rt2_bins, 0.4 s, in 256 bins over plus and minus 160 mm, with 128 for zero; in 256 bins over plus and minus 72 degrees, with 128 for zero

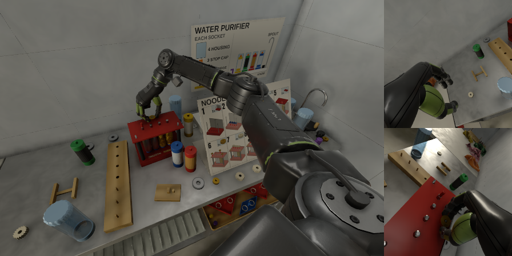R 592 -222 987, -1 0 -100, 15 99 0, 21, tips 14 27 123, 24 63 125, 6 62 125, -10 41 65, -21 39 59. L 422 256 1180, 1 0 -100, -99 17 -1, 35, tips 15 -22 124, 24 -72 126, 6 -72 125, -10 -40 66, -21 -39 60. Base. Head -37 43. Camera 89 -48 1406, 58 -43 -69, -60 -80 0

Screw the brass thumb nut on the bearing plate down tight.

0 127 128 129 128 128 61 246 128 131 128 128 126 128 128 125 127 128 128 125 129 128 126 128 127 128 128 128 128 161 128 128 128 128 128 128 128 128 128 128 128 128 128 128 128 128 128 128 128 128
